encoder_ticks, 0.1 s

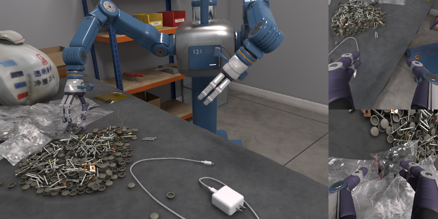R joints 149 45 85 -43 -41 9, 603 -498 49, 35 -3 -94, 91 -21 34, 72, tips 0 -45 145, 12 45 147, -12 45 147. L joints 126 -7 49 47 -80 -21, 665 6 159, -7 -66 -74, -97 23 -11, 105, tips 0 62 145, 12 -60 147, -12 -60 147. Torso joints 504. Camera 1449 -13 450, -91 -15 -40, -13 99 -7
3743,2558,3018,1555,1582,2152,72,0,-45,145,12,45,147,-12,45,147,3482,1973,2608,2577,1132,1814,105,0,62,145,12,-60,147,-12,-60,147,504

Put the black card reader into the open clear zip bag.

3743,2559,3019,1553,1582,2153,70,0,-44,145,12,44,147,-12,43,146,3482,1973,2608,2577,1132,1814,105,0,61,145,12,-60,146,-12,-60,146,504
